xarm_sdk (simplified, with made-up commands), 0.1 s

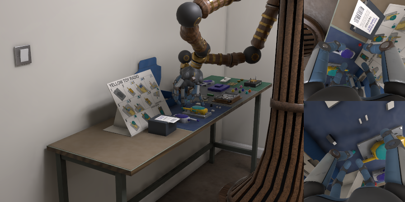R 518 117 55, -1 1 -100, -35 94 2, 20, tips 0 -19 179, 110 0 180, 0 20 179, -30 0 179. L 391 353 168, 33 12 -94, 22 96 20, 80, tips 0 50 179, 50 0 179, 0 -50 179, -50 0 179. Base. Camera -689 2228 783, 54 -79 -28, -83 -56 -1
right.set_servo_cartesian([517.7, 116.7, 55.2, 179.1, -0.1, -159.6])
right.set_gripper_position(87)
right.move_thumb(0.0, -19.5, 179.3)
right.move_index(110.1, 0.2, 179.7)
right.move_middle(-0.4, 20.1, 179.0)
right.move_ring(-29.6, 0.4, 179.3)
left.set_servo_cartesian([390.8, 353.5, 167.5, 168.1, 16.8, 163.6])
left.set_gripper_position(347)
left.move_thumb(0.0, 49.7, 178.9)
left.move_index(49.6, 0.4, 178.9)
left.move_middle(-0.1, -49.7, 179.0)
left.move_ring(-49.7, -0.2, 178.9)
base.move(0.0, 0.0, 0.0)

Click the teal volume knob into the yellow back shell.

right.set_servo_cartesian([519.3, 115.3, 49.4, 176.0, 0.1, -159.7])
right.move_thumb(0.0, -19.4, 179.3)
right.move_index(123.1, 0.2, 172.7)
right.move_middle(-0.4, 20.0, 179.0)
right.move_ring(-29.7, 0.3, 179.3)
left.set_servo_cartesian([390.7, 353.3, 167.6, 168.1, 16.8, 163.6])
left.set_gripper_position(346)
left.move_thumb(0.0, 49.0, 178.8)
left.move_index(49.3, 0.5, 178.8)
left.move_middle(-0.1, -49.4, 178.9)
left.move_ring(-49.8, -0.1, 178.8)
